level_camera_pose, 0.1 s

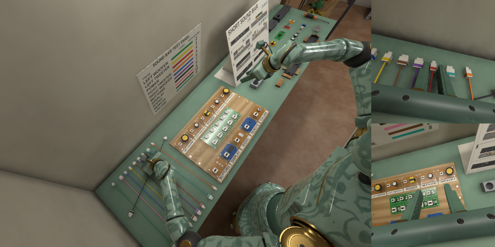R 241 585 562, -43 83 35, 63 0 77, 44. L -272 849 283, -66 54 53, 63 1 78, 18. Base. Camera 869, -6 87 49, 100 6 0
R560646390457583535563500577044 L432712321434554553563501578018 B500500500

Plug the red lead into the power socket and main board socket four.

hold
